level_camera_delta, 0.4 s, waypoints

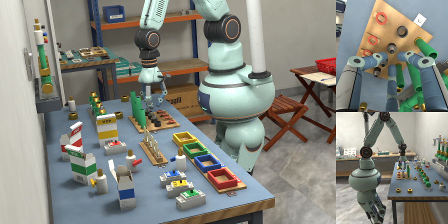R -97 492 1653, 0 100 0, -96 0 -29, 22, tips 0 -19 147, 16 10 147, -17 10 147. Base. Camera 574, -2 30 95, 100 8 0

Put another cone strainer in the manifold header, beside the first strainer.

R498543500500500500499t500500500i500501500m501499500
